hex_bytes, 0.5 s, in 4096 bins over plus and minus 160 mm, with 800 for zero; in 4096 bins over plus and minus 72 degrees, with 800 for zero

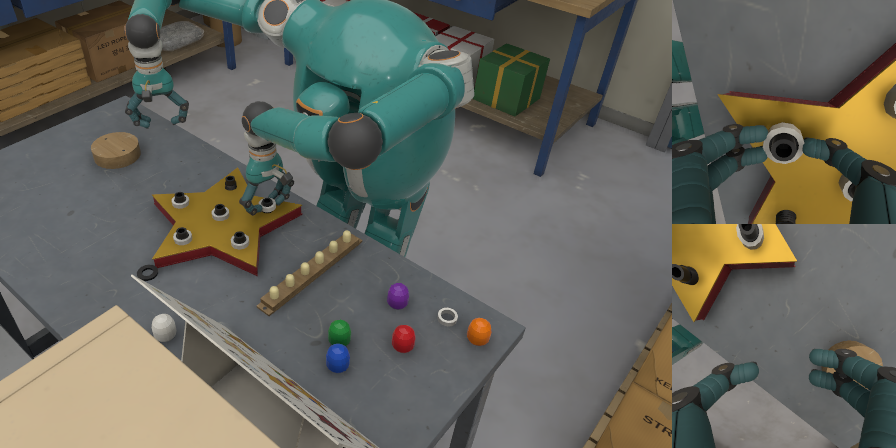R -411 805 1276, 0 100 -1, -99 0 -11, 48, tips 0 -33 129, 12 32 131, -12 32 131. L -146 909 1095, 1 100 0, -71 0 -71, 32, tips 0 26 129, 12 -23 130, -12 -23 130. Base. Camera 948, 1 66 75, 100 -1 0

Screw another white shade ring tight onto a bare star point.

8008008008008008009D780080080080080080080080080080080180480C7FCE92DD1800800800800800800800800800800800800
